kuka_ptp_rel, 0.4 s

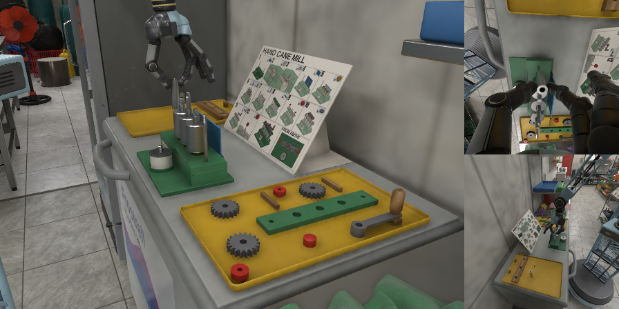R joints 16 24 -30 128 21 29 -13, 439 -343 1070, 3 -6 -100, 66 -75 7, 14, tips 0 -20 176, 30 95 176, 0 18 178, -30 94 176. Torso joints 630. Base. Camera -493 -784 1286, 88 26 -39, 29 -96 0

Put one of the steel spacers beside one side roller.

PTP_REL {A1 4.74, A2 4.91, A3 5.41, A4 0.69, A5 4.82, A6 -5.80, A7 -4.28}
GRIP(0.0)
